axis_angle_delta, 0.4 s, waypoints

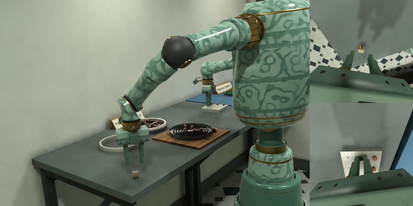R 470 -470 34, -1 -1 -100, 13 -99 0, 12. L 363 490 67, 1 0 -100, -71 -70 -1, 40. Base. Camera -312 1421 551, 51 -83 -23, -86 -51 -7

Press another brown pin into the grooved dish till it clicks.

right position: 0.0 0.2 1.8; rotation: -0.88 -0.18 0.44 0.1; gripper: 0.0
left position: 0.0 0.0 0.0
base: 0.0 0.0 0.0
